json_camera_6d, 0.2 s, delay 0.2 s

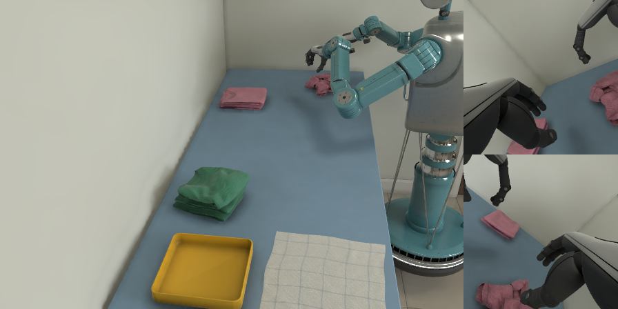R 487 -466 2244, -28 79 55, -91 -40 12, 60, tips 15 10 125, 21 85 126, 4 84 126. L 372 -395 2109, -12 62 77, 52 70 -48, 37, tips 15 -21 124, 21 -73 125, 4 -73 125. Base. Camera 966, -4 -86 -52
{"right": {"position": [0.487, -0.466, 2.244], "rotation": [-0.314, 0.464, -0.828, -0.907, -0.404, 0.117], "gripper": 0.060, "thumb": [0.015, 0.010, 0.125], "index": [0.021, 0.085, 0.126], "middle": [0.004, 0.084, 0.126]}, "left": {"position": [0.372, -0.395, 2.109], "rotation": [0.846, -0.343, 0.408, 0.519, 0.705, -0.484], "gripper": 0.037, "thumb": [0.015, -0.021, 0.124], "index": [0.021, -0.073, 0.125], "middle": [0.004, -0.073, 0.125]}, "base": [0.000, 0.000, 0.000]}

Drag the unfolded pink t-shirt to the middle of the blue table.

{"right": {"position": [0.467, -0.428, 2.254], "rotation": [-0.319, 0.489, -0.812, -0.935, -0.303, 0.185], "gripper": 0.077, "thumb": [0.015, 0.000, 0.124], "index": [0.021, 0.093, 0.126], "middle": [0.004, 0.093, 0.126]}, "left": {"position": [0.372, -0.395, 2.109], "rotation": [0.847, -0.343, 0.407, 0.518, 0.705, -0.484], "gripper": 0.037, "thumb": [0.015, -0.021, 0.124], "index": [0.021, -0.073, 0.125], "middle": [0.004, -0.073, 0.125]}, "base": [0.000, 0.000, 0.000]}
